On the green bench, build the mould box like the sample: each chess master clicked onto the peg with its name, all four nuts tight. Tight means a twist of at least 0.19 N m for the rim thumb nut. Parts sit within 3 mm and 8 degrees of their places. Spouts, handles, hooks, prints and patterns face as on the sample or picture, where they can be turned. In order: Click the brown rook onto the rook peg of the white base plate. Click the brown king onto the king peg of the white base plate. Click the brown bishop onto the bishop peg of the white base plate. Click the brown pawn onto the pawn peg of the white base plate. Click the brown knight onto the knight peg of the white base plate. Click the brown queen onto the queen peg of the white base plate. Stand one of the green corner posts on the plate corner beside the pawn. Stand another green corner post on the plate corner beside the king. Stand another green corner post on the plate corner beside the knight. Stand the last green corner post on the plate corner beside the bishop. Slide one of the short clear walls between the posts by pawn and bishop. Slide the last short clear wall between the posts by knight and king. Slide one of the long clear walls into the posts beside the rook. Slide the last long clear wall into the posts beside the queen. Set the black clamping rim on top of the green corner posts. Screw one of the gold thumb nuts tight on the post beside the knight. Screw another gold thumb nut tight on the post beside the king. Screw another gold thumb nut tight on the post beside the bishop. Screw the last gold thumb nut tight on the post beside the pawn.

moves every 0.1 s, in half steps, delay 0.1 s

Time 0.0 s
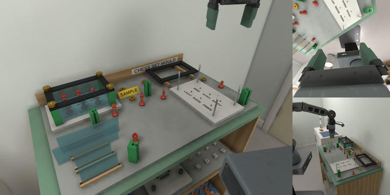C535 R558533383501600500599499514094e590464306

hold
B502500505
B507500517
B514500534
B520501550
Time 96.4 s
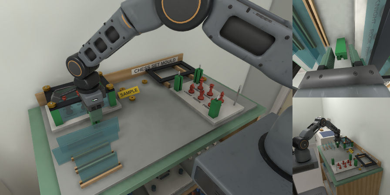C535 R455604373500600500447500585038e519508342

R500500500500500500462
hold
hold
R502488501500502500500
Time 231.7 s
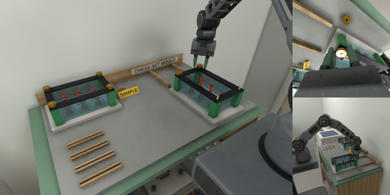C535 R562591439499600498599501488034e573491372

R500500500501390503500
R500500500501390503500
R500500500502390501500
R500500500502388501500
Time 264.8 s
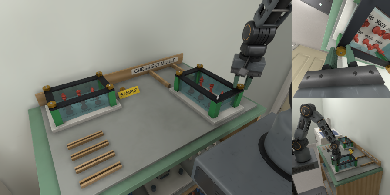C535 R588590394500600500418500558027e585470346

R499500502500610500500
R499500502500610500500
R499500502499610502500
R498500503499612502500
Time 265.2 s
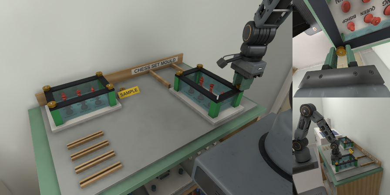C535 R588590394500600500487500599027e585470346

R498500503500612500500
R498500503500610500500
R499500506502610501500
R499500506502610501500
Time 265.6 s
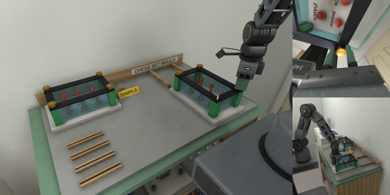C535 R588590394500600499565500576027e585470346

R499500506502610501500
R500500507502610501500
R500500507502612501500
R500500507502612501500
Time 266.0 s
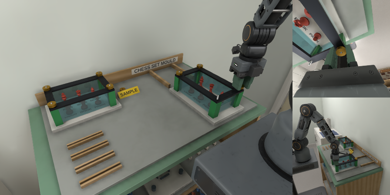C535 R588590393500600499600500502027e585470346

R500500507502610501500
R502500508502610501500
R502500508502612501500
R503500507502612501500
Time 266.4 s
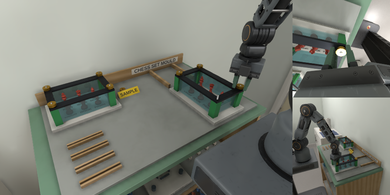C535 R587590394500600499568499427027e585470346

R503500507502610501500
R503500507502610501500
R504500505500610500500
R504500505500610500500
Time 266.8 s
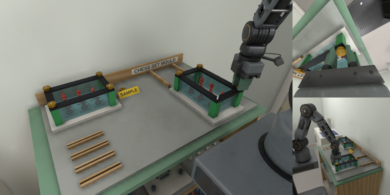C535 R587590394499600499492499400027e585470346

R505500503501610498500
R505500503500610500500
R505500503500610500500
R503500502500612500500
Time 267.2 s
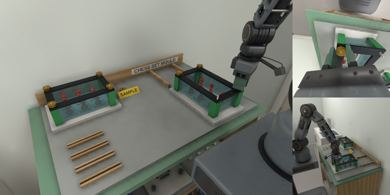C535 R588590394499600500421499439027e585470346

R503500502500604500500
R503500502498564499500
R502500501500522500500
hold
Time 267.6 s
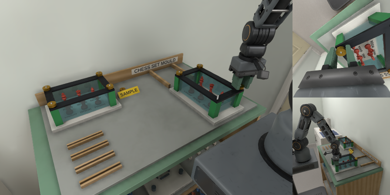C535 R588590394500600500401500485027e585470346

R502500501500500500500
hold
R502500501500498500510
R502500501500498500507
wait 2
